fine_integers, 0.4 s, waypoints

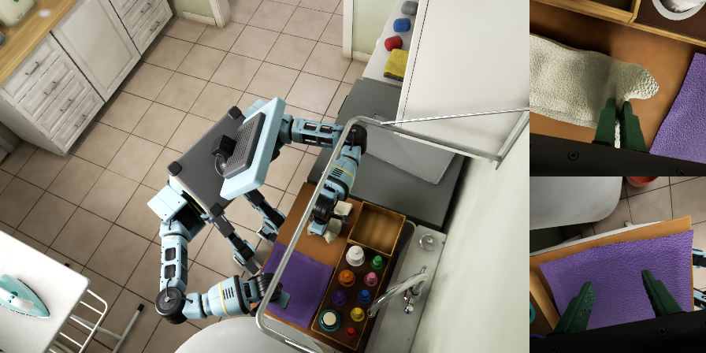R 515 -219 94, 0 0 -100, -96 -27 0, 60. L 467 92 87, 2 -4 -100, 30 -95 4, 7. Base. Camera 879 -318 1596, -43 25 -87, 72 68 -16
51522,-21923,9420,-25030,18905,12,6045,46693,9245,8725,30671,4652,169,721,0,0,0

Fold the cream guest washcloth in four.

51517,-21926,9419,-25044,18903,69,6045,46008,11526,10437,29576,4488,340,576,36,-41,-1
